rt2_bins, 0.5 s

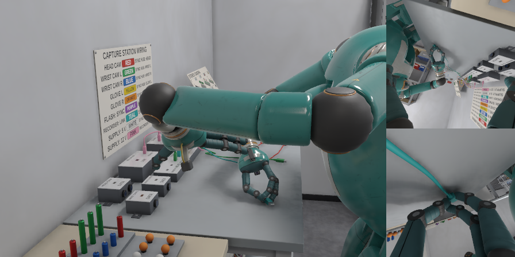R 284 80 819, -36 66 -66, -93 -23 28, 0, tips 0 -8 144, 12 15 147, -12 -3 142. L 411 301 994, -13 -73 -67, 97 6 -25, 126, tips 0 101 126, 12 -102 129, -12 -102 128. Base. Camera 209 1140 1275, 24 -94 -24, -97 -24 -3

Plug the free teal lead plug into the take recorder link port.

0 131 120 161 128 128 128 255 128 121 133 128 131 130 128 133 131 128 128 128 128 128 128 0 128 128 128 128 128 128 128 128 128 128 128 128
